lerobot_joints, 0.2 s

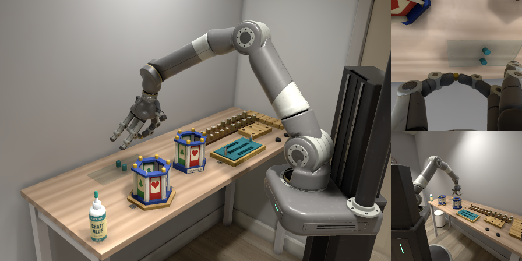R joints 50 34 17 89 -26 53 -84, 584 -401 111, 18 -12 -98, 76 65 6, 6, tips 0 -17 158, 30 111 168, 0 12 160, -30 114 166. Torso joints 648. Base. Camera 524 1062 788, -10 -91 -40, -100 9 4
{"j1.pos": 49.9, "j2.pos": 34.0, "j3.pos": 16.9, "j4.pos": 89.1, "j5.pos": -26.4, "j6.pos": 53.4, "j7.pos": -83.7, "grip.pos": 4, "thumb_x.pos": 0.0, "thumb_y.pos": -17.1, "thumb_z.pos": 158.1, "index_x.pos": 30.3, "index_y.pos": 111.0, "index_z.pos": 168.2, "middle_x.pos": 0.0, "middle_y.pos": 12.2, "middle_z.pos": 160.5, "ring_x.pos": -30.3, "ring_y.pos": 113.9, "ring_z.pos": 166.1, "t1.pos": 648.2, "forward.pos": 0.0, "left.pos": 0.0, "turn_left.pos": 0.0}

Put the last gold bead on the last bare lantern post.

{"j1.pos": 47.3, "j2.pos": 28.9, "j3.pos": 17.4, "j4.pos": 94.6, "j5.pos": -25.9, "j6.pos": 53.5, "j7.pos": -80.1, "grip.pos": 0, "thumb_x.pos": 0.0, "thumb_y.pos": -8.1, "thumb_z.pos": 153.1, "index_x.pos": 30.3, "index_y.pos": 114.8, "index_z.pos": 164.6, "middle_x.pos": 0.0, "middle_y.pos": -0.8, "middle_z.pos": 153.5, "ring_x.pos": -30.3, "ring_y.pos": 114.9, "ring_z.pos": 164.8, "t1.pos": 648.2, "forward.pos": 0.0, "left.pos": 0.0, "turn_left.pos": 0.0}
